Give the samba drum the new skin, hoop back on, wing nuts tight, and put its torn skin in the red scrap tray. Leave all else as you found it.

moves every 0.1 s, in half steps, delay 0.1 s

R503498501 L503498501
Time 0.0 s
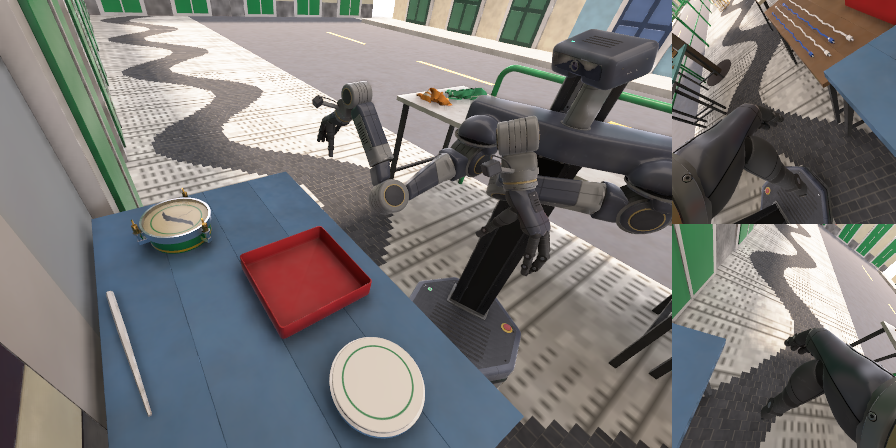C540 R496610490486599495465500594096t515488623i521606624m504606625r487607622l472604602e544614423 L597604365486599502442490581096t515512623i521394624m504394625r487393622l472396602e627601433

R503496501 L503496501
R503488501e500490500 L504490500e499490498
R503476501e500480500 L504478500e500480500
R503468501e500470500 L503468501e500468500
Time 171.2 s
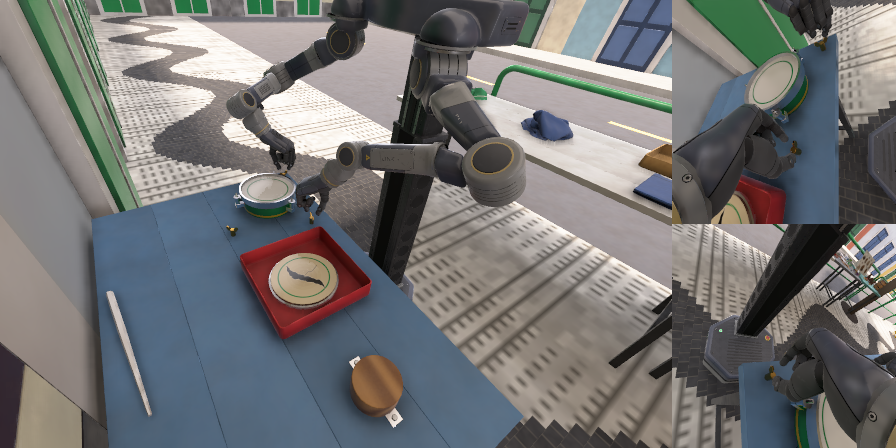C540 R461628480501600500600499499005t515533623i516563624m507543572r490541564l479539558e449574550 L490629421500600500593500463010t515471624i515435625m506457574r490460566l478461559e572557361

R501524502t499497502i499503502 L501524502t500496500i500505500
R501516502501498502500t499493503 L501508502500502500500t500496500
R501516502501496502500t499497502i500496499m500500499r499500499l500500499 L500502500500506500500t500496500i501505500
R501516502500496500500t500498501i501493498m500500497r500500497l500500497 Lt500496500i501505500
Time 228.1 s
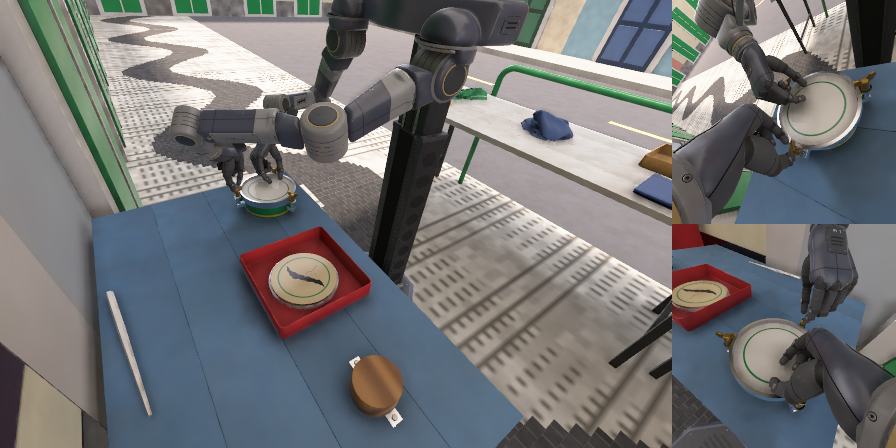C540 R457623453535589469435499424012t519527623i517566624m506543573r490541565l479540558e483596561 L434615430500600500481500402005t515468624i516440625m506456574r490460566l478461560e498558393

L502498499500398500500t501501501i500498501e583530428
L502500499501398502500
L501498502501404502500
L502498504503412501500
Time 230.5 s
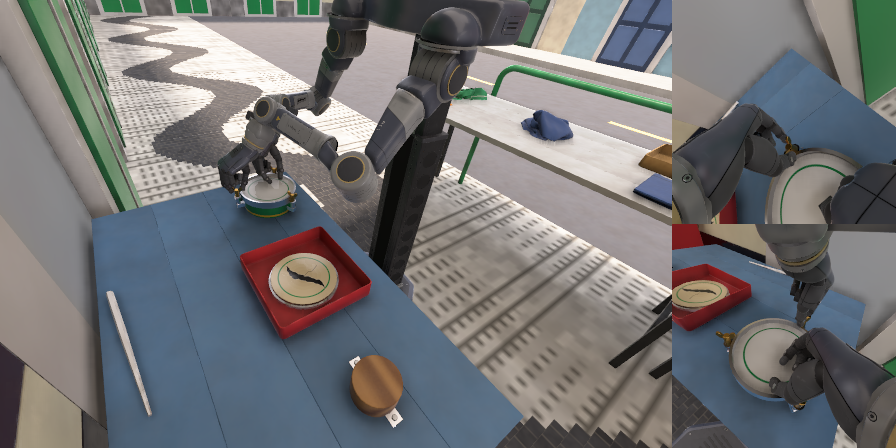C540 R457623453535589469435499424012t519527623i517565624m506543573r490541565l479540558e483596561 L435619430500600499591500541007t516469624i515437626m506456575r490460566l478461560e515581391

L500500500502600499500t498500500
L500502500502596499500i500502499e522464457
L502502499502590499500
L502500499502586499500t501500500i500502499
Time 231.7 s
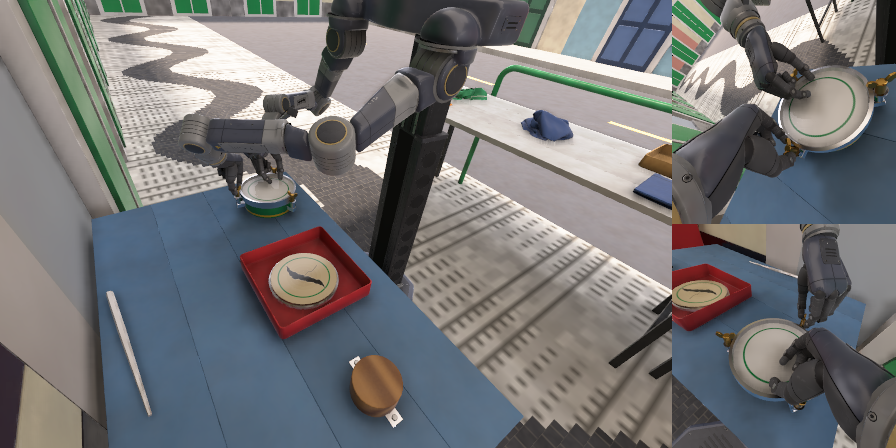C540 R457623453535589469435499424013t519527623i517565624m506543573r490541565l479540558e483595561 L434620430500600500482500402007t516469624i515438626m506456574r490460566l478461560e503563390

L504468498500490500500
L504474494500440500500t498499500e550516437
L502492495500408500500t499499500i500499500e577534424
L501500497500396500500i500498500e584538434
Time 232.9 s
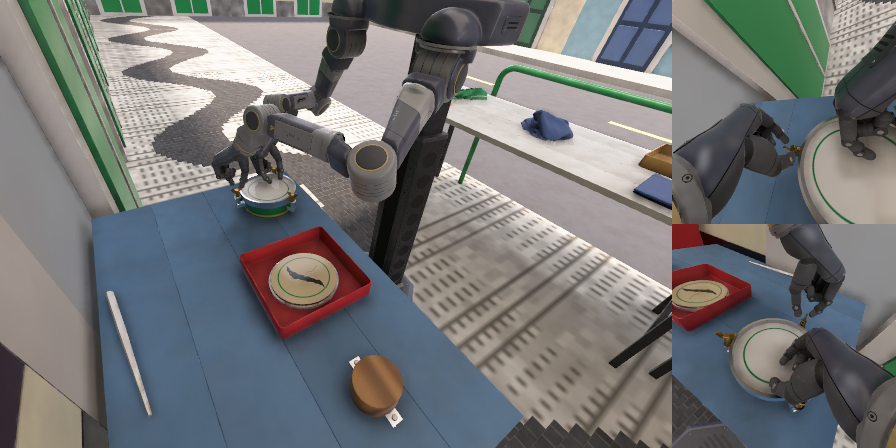C540 R457623453535589469435499424013t519527623i517566624m506543573r490541565l479540558e483595561 L435615430500600500598500478007t515469624i516438625m506456574r490460566l478461560e522568375

L497500499500400500500
L497498499498396501500e440518561
L499500498497392499500
L501500497499390498500e431504583
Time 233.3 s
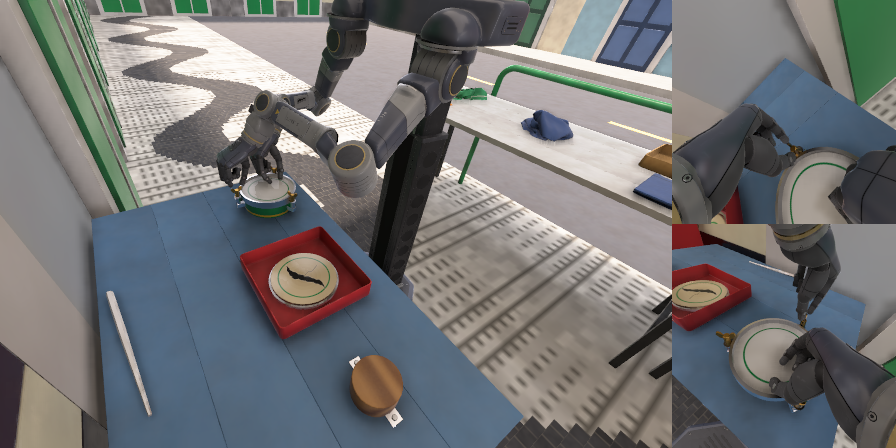C540 R457623453535589469435499424013t519527623i517566624m506543573r490541565l479540558e483596560 L435615430500600500586500550007t515469624i516438625m506456574r490460566l478461560e514572384

L502502499499388498500
L502500499499388498500
L504500500499400498500e450488586
L504500500499442498500
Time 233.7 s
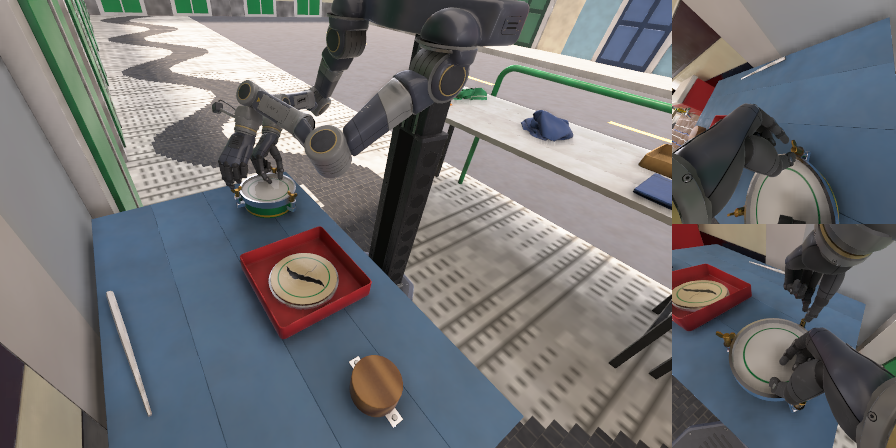C540 R457623453535589469435499424012t519527623i517566624m506543573r490541565l479540558e483596560 L434615430500600501521500598007t515469624i516438625m506456575r490460566l478461560e500573404

L502500499499482498500
hold
L504500498500500500500
hold
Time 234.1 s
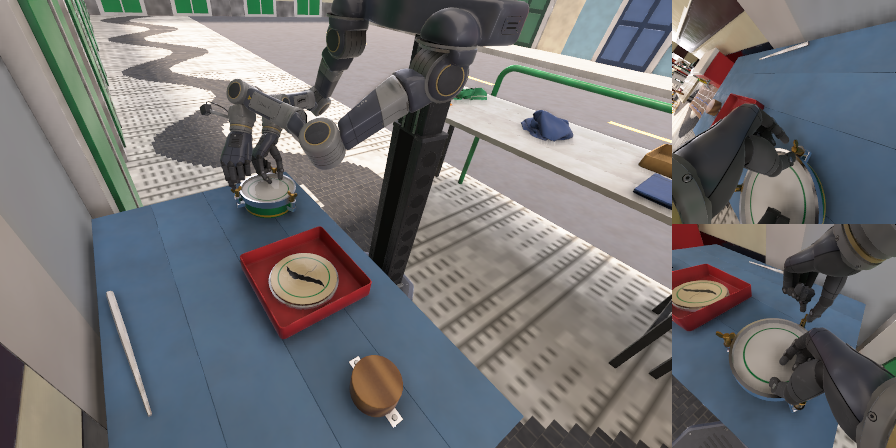C540 R457623453535589469435499424013t519527623i517566624m506543573r490541565l479540558e483596560 L435615430500600500505500600007t515469624i516438625m506456575r490460566l478461560e497572410

hold
L499518498500516500500
L499534498500538500500
L501526497500568500500
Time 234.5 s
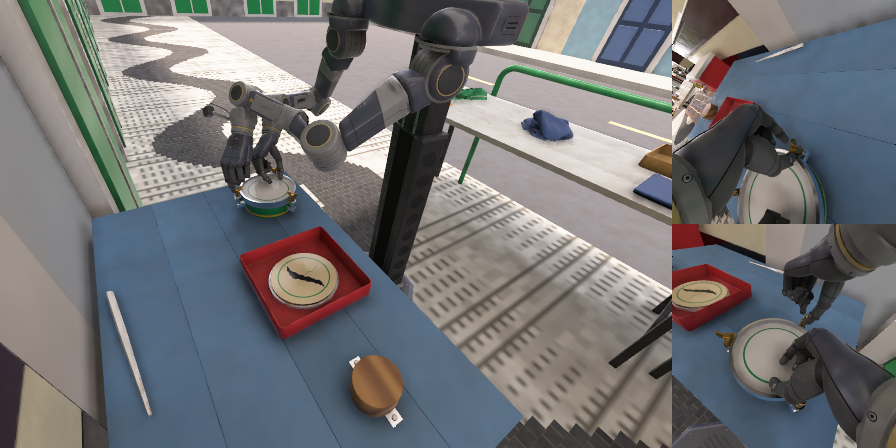C540 R457623453535589469435499424012t519527623i517566624m506543573r490541565l479540558e483596560 L434617430500600500514500599007t515469624i516438625m506456575r490460566l478461560e497573409

L501508497500594500500e548508420
L502502499501606502500e557498409
L502500499502608499500
L502500499502610499500e566492420
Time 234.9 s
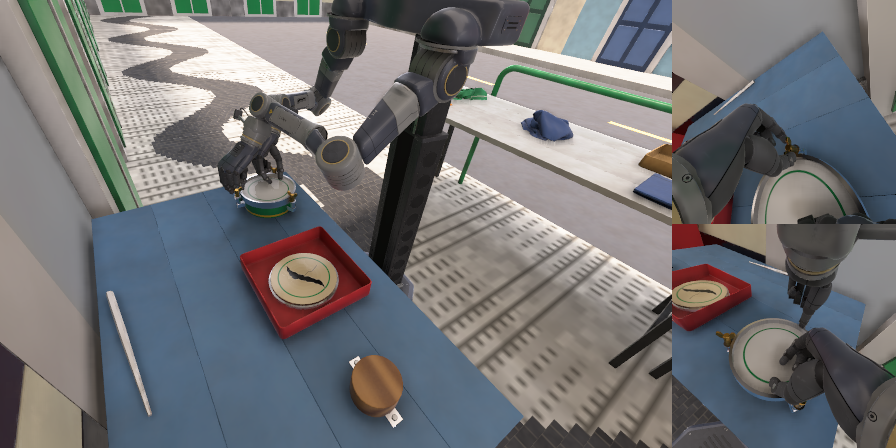C540 R457623453535589469435499424012t519527623i517566624m506543573r490541565l479540558e483596561 L434620430500600500575500566008t516469624i515437625m506456575r490460566l478461560e507575394

L502500499500608500500
L502500499501602502500e547472440
L501500502502594499500
L500500500502586499500t499500500i500502500
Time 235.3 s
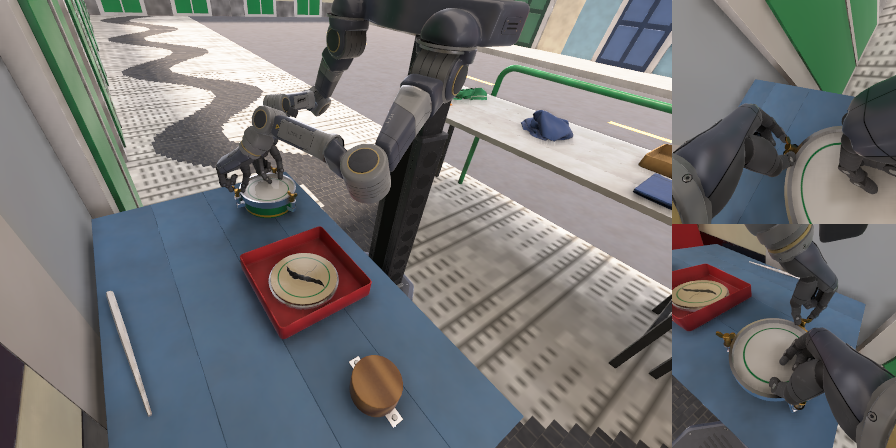C540 R457623453535589469435499424013t519527623i517565624m506543573r490541565l479540558e483596561 L435620430500600499600500494008t516469624i515436626m506456575r490460566l478461560e520571378

L500500500502580499500e503464479
L502500499502574499500
L500500500500574500500i500503500e485488505
L500500500501576502500i500503499
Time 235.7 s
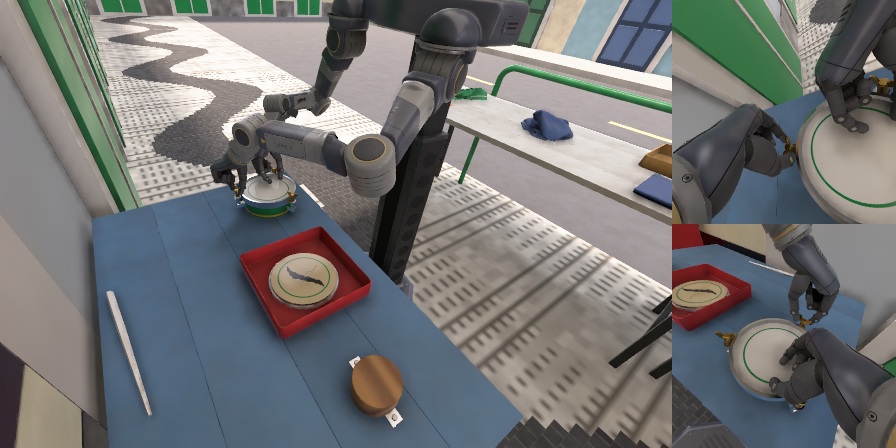C540 R457623453535589469435499424013t519527623i517565624m506543573r490541565l479540558e483596561 L435620430501600499579499439008t515469624i515437626m506456574r490460566l478461560e521564373

L502500499503578501500
L503500501502588499500
L503500501500600500500e424478555
L501500502500602500500
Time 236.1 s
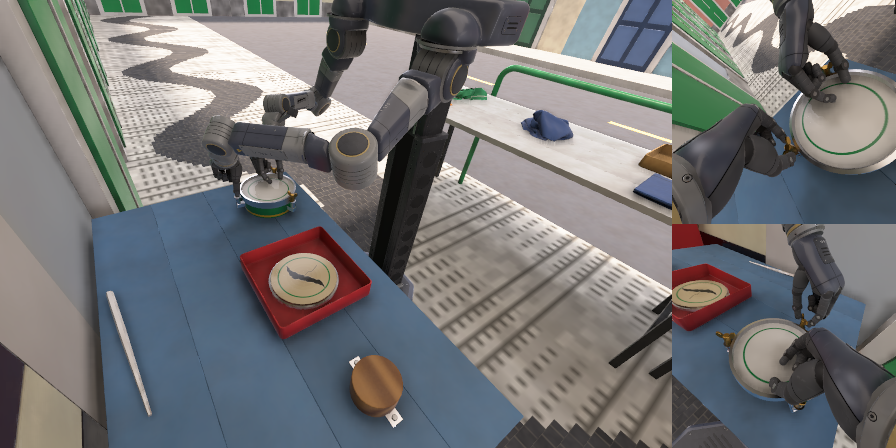C540 R457623453535589469435499424013t519527623i517565624m506543573r490541565l479540558e483596561 L435620430501600500528500404007t515469625i515437625m506456575r490460566l478461560e513564379

L500498500500598500500
L503490501501570502500
L504472498501516502500
L502470495498464501500e531496452
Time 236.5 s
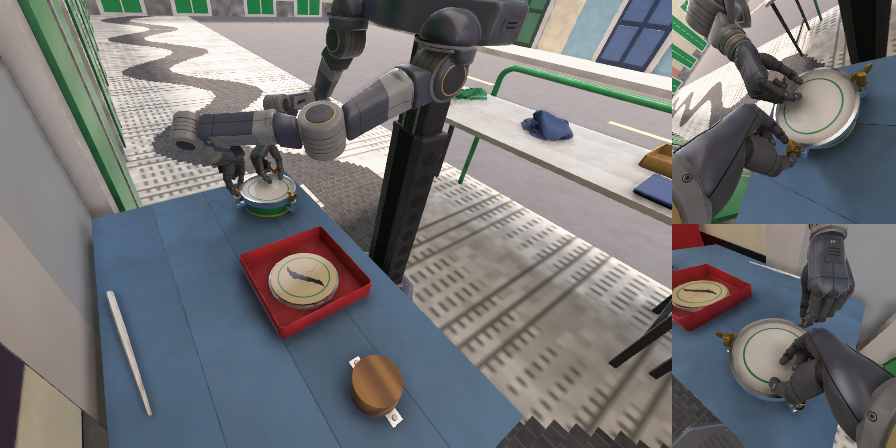C540 R457623453535589469435499424013t519527623i517565624m506543573r490541565l479540558e483596561 L434618431500600501470500405008t516470625i515439625m506456575r490460566l478461560e497558395

L502484495497422499500t499498499e564516426
L503496496500400500500t500499500i500499501e580524421
L502498499503400501500
L502500499503404501500i500499500
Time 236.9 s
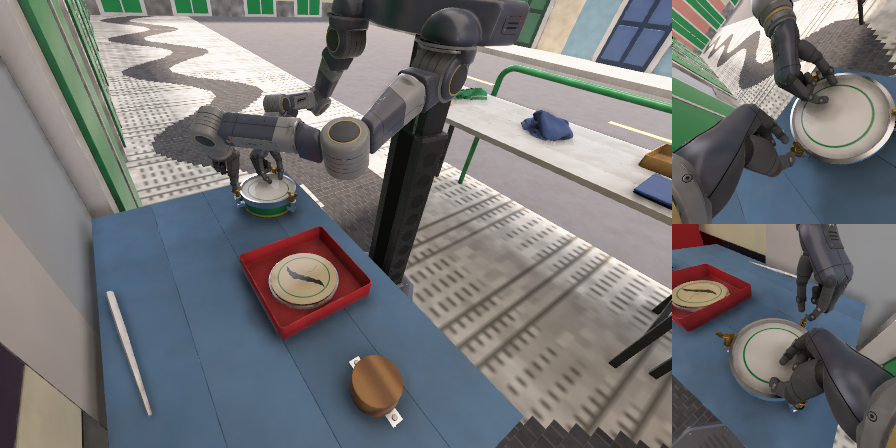C540 R457623453535589469435499424013t519527623i517565624m506543573r490541565l479540558e483596561 L434615430500600499529499404006t515469624i515439626m506456574r490460566l478461560e509560381

L501500502500412500500
L501500502500420500500e532502478
L503500501500420500500e526534499
L503500501502416499500e523572525
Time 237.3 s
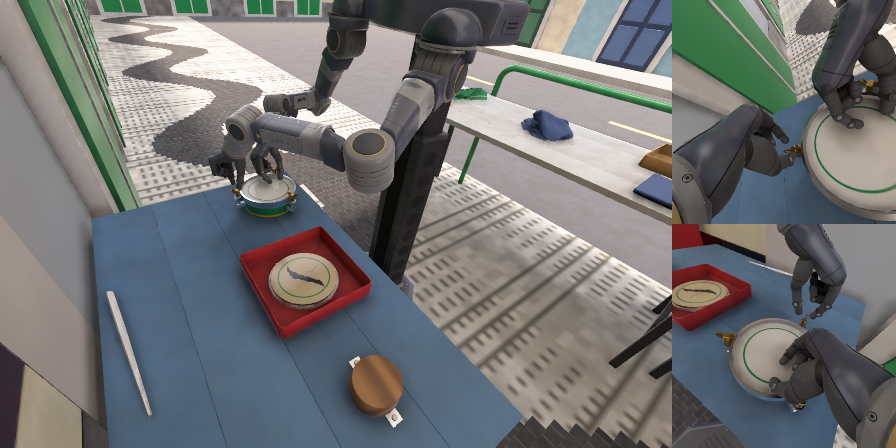C540 R457623453535589469435499424013t519527623i517566624m506543573r490541565l479540558e483596561 L435615430500600499580499441006t515468625i516439625m506456574r490460566l478461560e520561373

L498500501501414502500e512592550
L499500498500406500500e494576558
L501502497499398498500
L499502498497394499500
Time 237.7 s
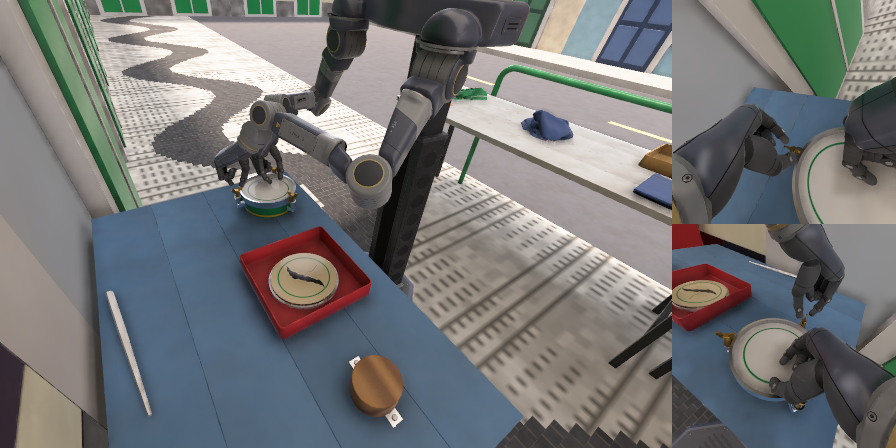C540 R457623453535589469435499424013t519527623i517566624m506543573r490541565l479540558e483596560 L435615430500600501600500504006t515468625i516438625m506456575r490460566l478461560e522578381

L499502498497390499500e435506568
L502502499499388498500e427486570
L502500499499390498500
L502500499499390498500e433482587
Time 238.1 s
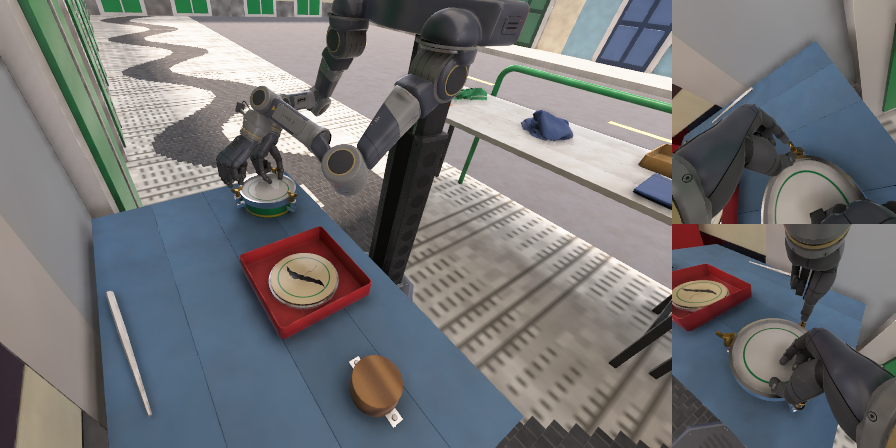C540 R457623453535589469435499424013t519527623i517566624m506543573r490541565l479540558e483596560 L434615430499600501565500576006t515468625i516438625m506456575r490460566l478461560e510579395

L504502500498392496500
L504514500498434496500
L504532500499496498500
L503530496500550500500
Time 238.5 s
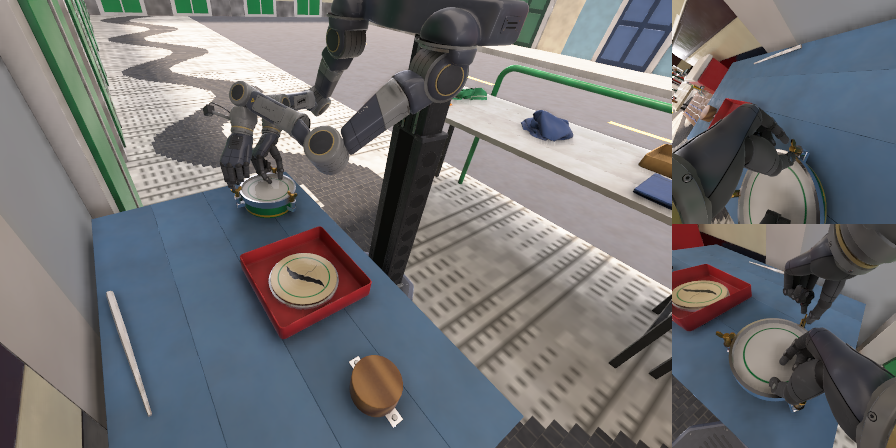C540 R457623453535588469435499424012t520527623i517566624m506543573r490541565l479540558e483596560 L434617430500600500512500599006t515468625i516438625m506456575r490460566l478461560e499577411

L503514496500588500500
L502502499500606500500
L503500501500608500500e568512419
L503500501500608500500
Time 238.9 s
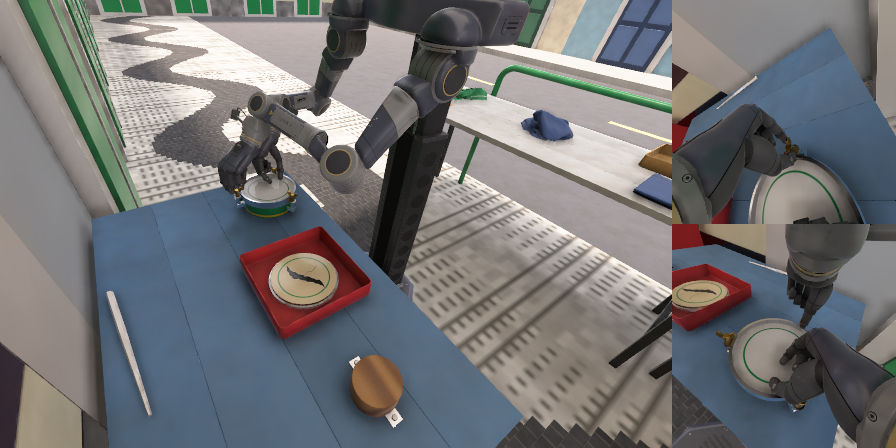C540 R457623453535589469435499424013t519527623i517566624m506543573r490541565l479540558e483596560 L434620430500600500571500571007t516469625i515438625m506456575r490460566l478461560e509582400

L502500499502610499500e563492428
L502500499502606499500
L502500499501600502500t499500499i500501500e534472446
L502502499502594499500
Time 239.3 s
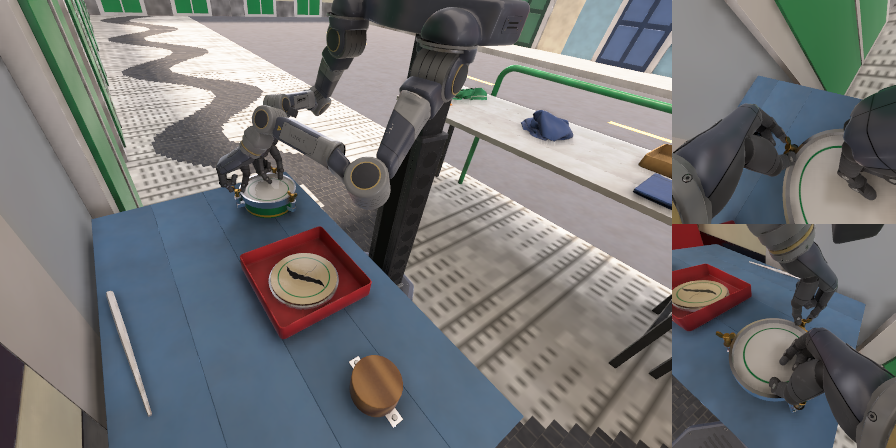C540 R457623453535589469435499424013t519527623i517565624m506543573r490541565l479540558e483595561 L435620430500600499600500498007t516469625i515437626m506456575r490460566l478461560e522580384

L502500499502588499500
L500500500502584499500t499500500
L500500500500584500500i500502499
L501500502500588500500i500503500
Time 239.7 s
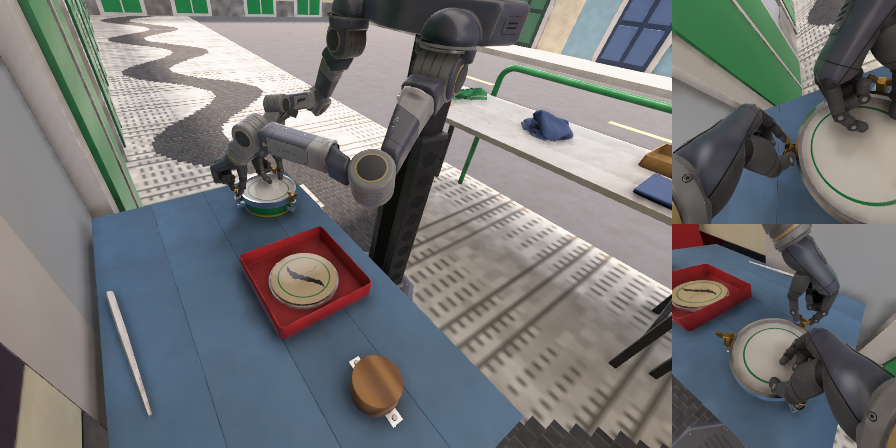C540 R457623453535589469435499424013t519527623i517565624m506543573r490541565l479540558e483596561 L435620430501600499578499437008t515469624i515437626m506456575r490460566l478461560e523573378

L501500502502592499500
L503500501502600499500i500503500
L503500501501606502500i500502499
L500500500501602502500e412448570
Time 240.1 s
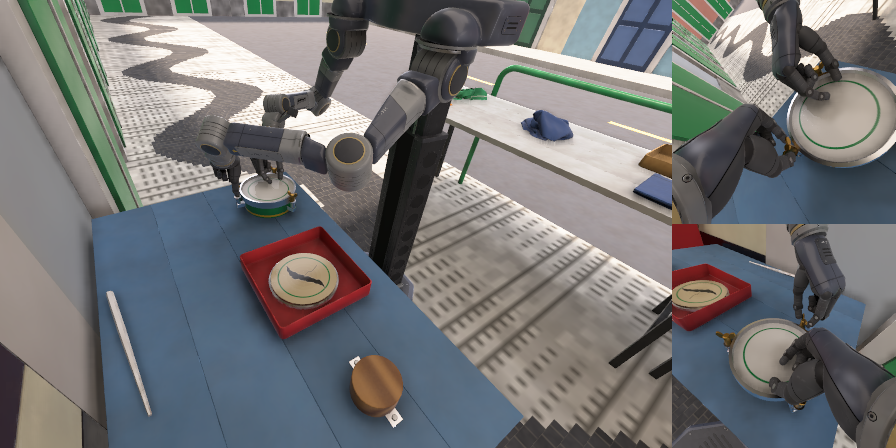C540 R457623453535589469435499424013t519527623i517565624m506543573r490541565l479540558e483596561 L434620430501600499517499402007t515469624i515437626m506456574r490460566l478461560e511568384

L502498499500590500500
L502496499500556500500
Lt500499500
L503500496
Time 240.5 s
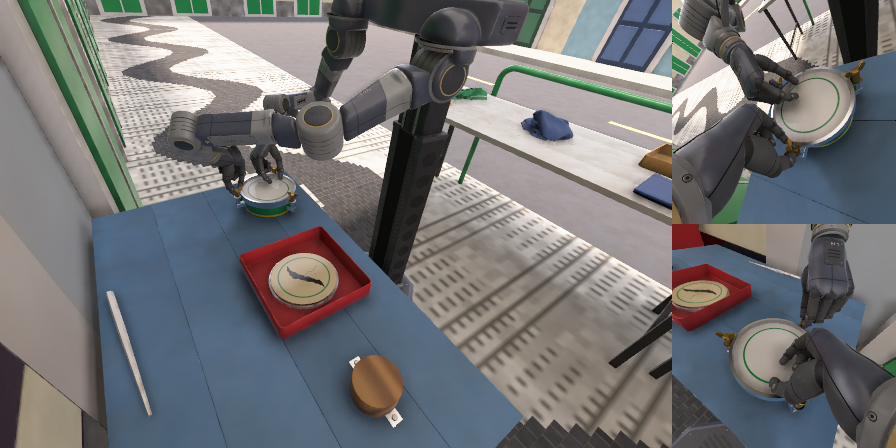C540 R457623453535589469435499424013t519527623i517566624m506543573r490541565l479540558e483596560 L434620430500600500465500406008t516470624i515438625m506456574r490460566l478461560e496559398

L503500496500500500500t499498500
hold
L502500499
L502498499500498500500
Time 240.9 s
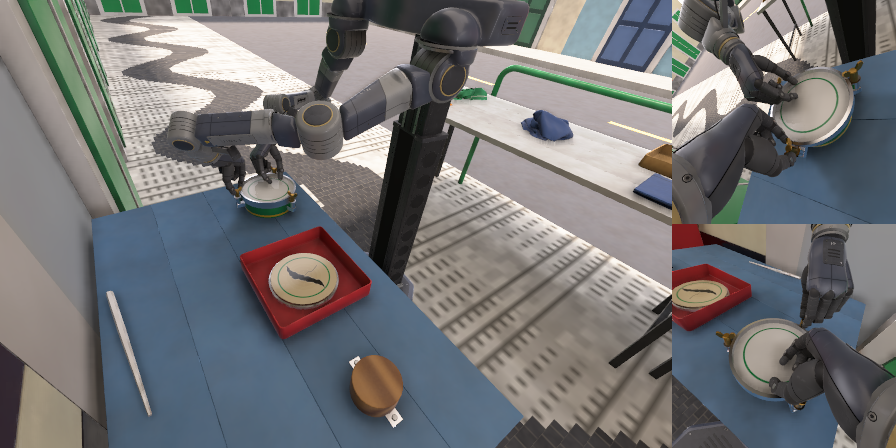C540 R457623453535589469435499424013t519527623i517566624m506543573r490541565l479540558e483596561 L434620430500600500464500407008t516469625i515438625m506456575r490460566l478461560e496559399

L504482498500484500500
L504468498500464500500t498498500
L503476496500432500500e560524430
L503492496500406500500t500500499i500499500e581538424
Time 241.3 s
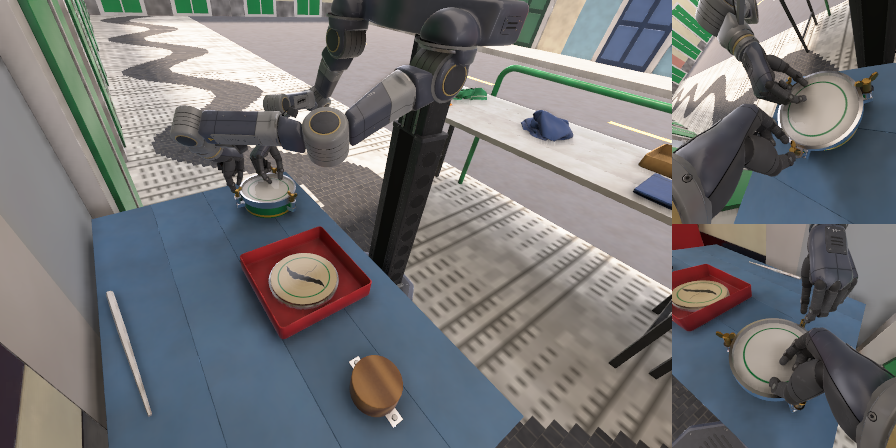C540 R457623453535589469435499424013t519527623i517566624m506543573r490541565l479540558e483596560 L434615430500600500484500401006t514468625i515439625m506456575r490460566l478461560e499560393

L504500498500398500500t501501500e585540436
L500500500501398502500
L501500502501402502500
L502500504502408499500e549542492
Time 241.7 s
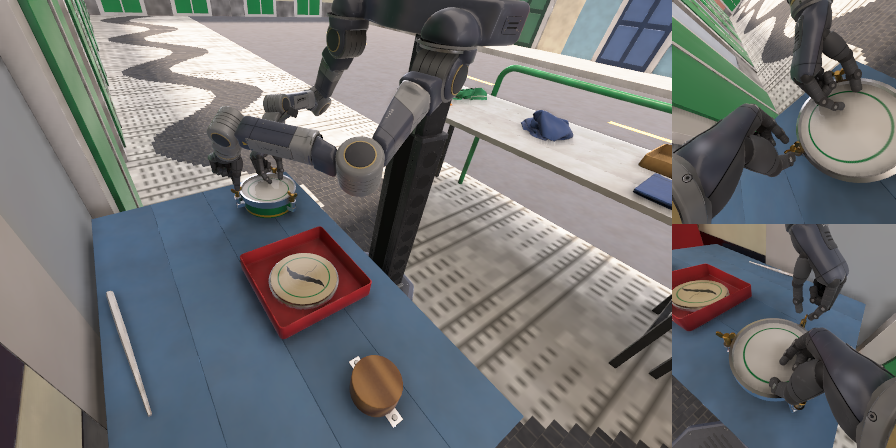C540 R457623453535589469435499424013t519527623i517566624m506543573r490541565l479540558e483596561 L435615430500600499556499417007t515469624i516438625m506456575r490460566l478461560e516568379

L502498504502410499500e534558517
L500498500500408500500
L499500498498408501500
L500500500498404501500
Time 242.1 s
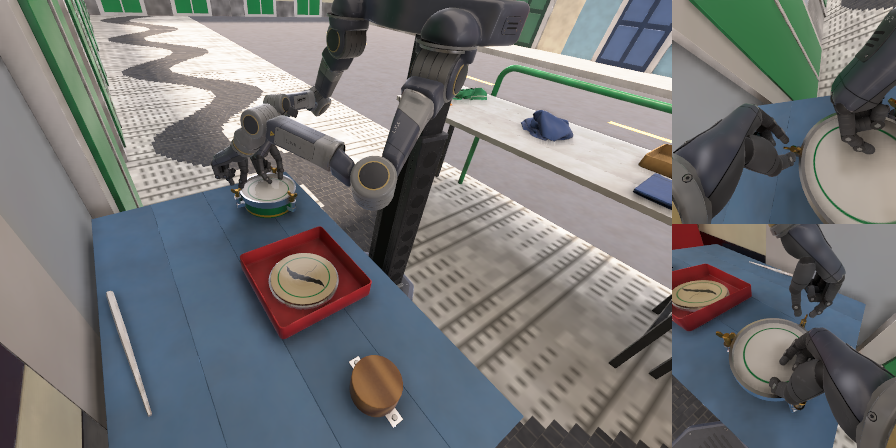C540 R457623453535589469435499424013t519527623i517566624m506543573r490541565l479540558e483596560 L435615430500600500596500472007t515469625i516438625m506456575r490460566l478461560e524578380

L500500500500398500500
L500502500499392498500e448512558
L501502497499390498500
L501500497497390499500e426484568
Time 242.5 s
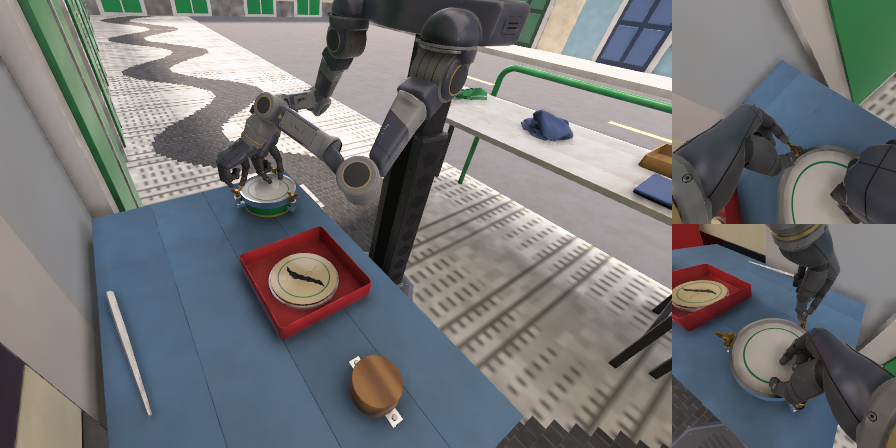C540 R457623453535589469435499424013t519527623i517566624m506543573r490541565l479540558e483596560 L435615430500600501588500547007t515469625i516438625m506456575r490460566l478461560e518583390

L502502499496390497500
L500500500499390498500
L503502501499396498500e442474583
L504516500498446496500
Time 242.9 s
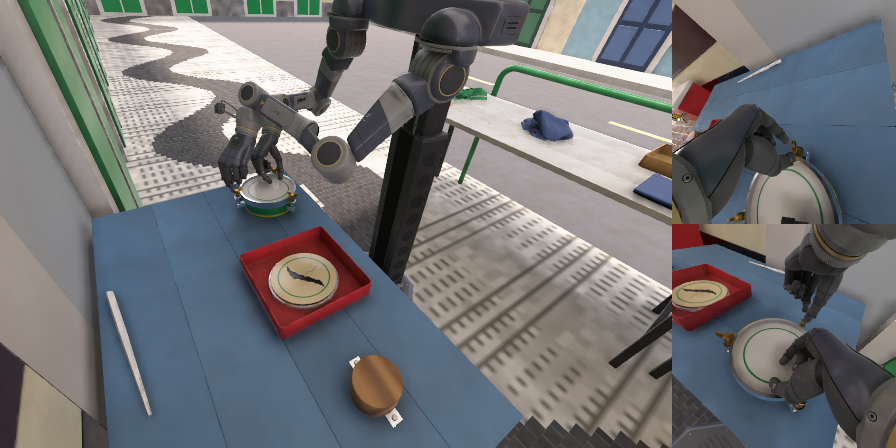C540 R457623453535589469435499424013t519527623i517566624m506543573r490541565l479540558e483596560 L434615430499600501525499597007t515469625i516438625m506456575r490460566l478461560e504580407

L503530501499508498500
L503526496500560500500
L503510496500594500500
L502502499500606500500
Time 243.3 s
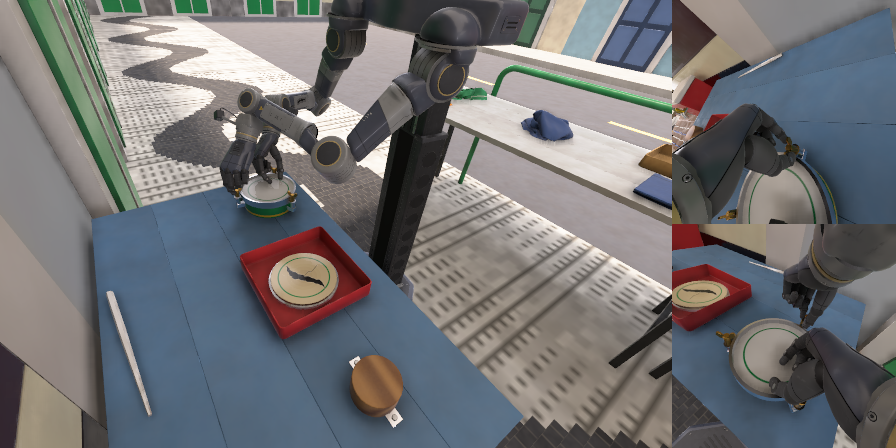C540 R457623453535589469435499424013t519527623i517566624m506543573r490541565l479540558e483596560 L434620430500600500540500592008t516469625i516438625m506456575r490460566l478461560e504581408

L503500501500608500500
L502500499500610500500e569506426
L502500499502610499500t498499499
L502500499502606499500e548482438
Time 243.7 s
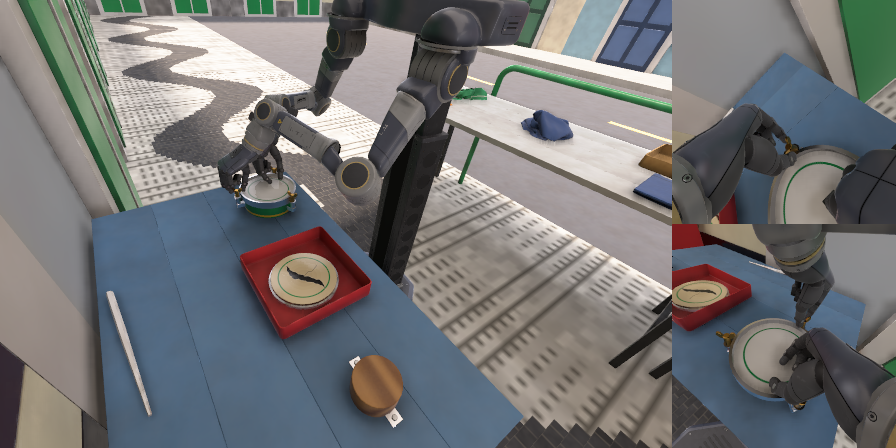C540 R457623453535589469435499424013t519527623i517566624m506543573r490541565l479540558e483596560 L435620430501600499594500533008t516469625i515437625m506456575r490460566l478461560e518584392

L502500499503600501500i500501500
L502500499503594501500
L503500501502590499500t498500500
L500500500502588499500i500502500
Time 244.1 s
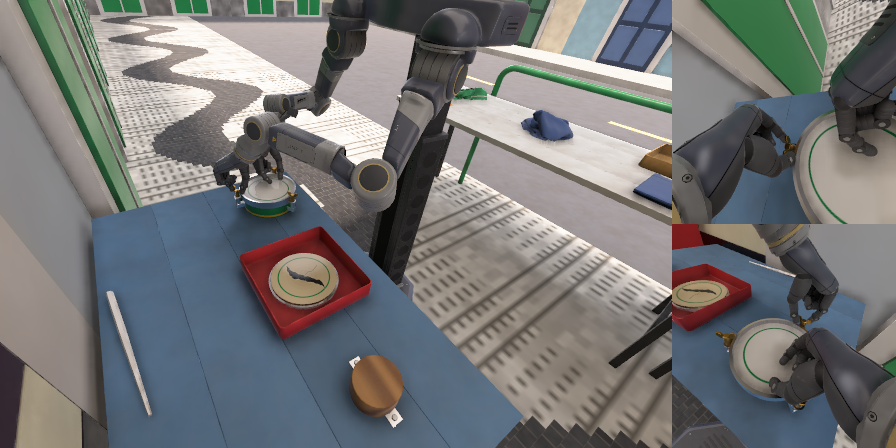C540 R457623453535589469435499424013t519527623i517565624m506543573r490541565l479540558e483596560 L435620430501600499592499461008t515468624i515436626m506456575r490460566l478461560e525579381

L500500500500590500500t500500501i500503500
L502500499501592502500
L502500499503596501500t501500500
L501500502502604499500e418454543
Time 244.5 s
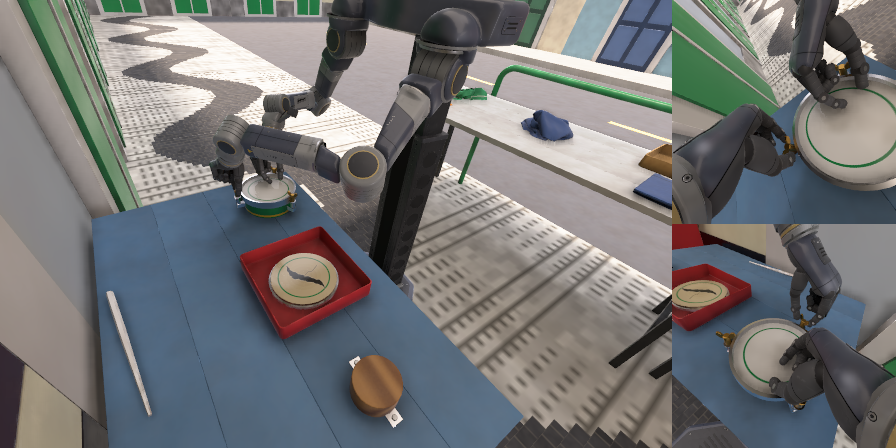C540 R457623453535589469435499424013t519527623i517566624m506543573r490541565l479540558e483596560 L435620430500600499547499412008t514469625i515436626m506456574r490460566l478461560e518573381

L501500502500606500500
L502498499500604500500i500502499
L504488500502570499500
L504470500500512500500
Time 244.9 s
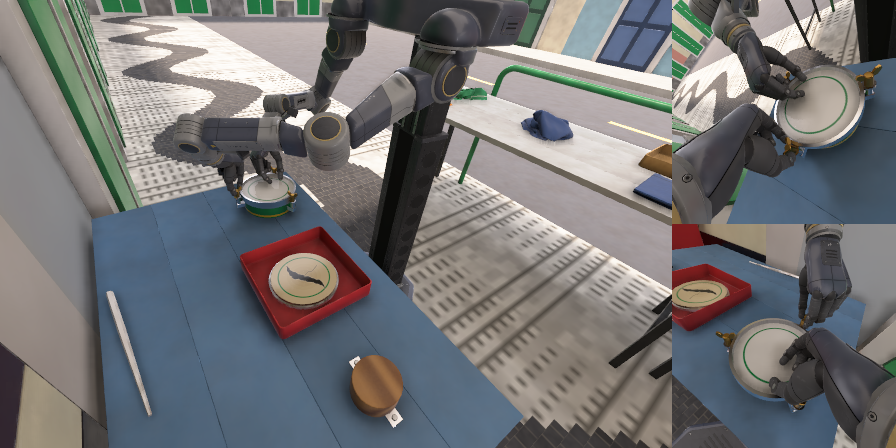C540 R457623453535589469435499424013t519527623i517565624m506543573r490541565l479540558e483596560 L434620430500600500473500404007t515469624i515438626m506456574r490460566l478461560e500563394

L503470496498458501500i500502499e537510452
L502486495498418501500t499499500i500501499e571532429
L503498496500398500500i500499500e585544431
L502500499503396501500
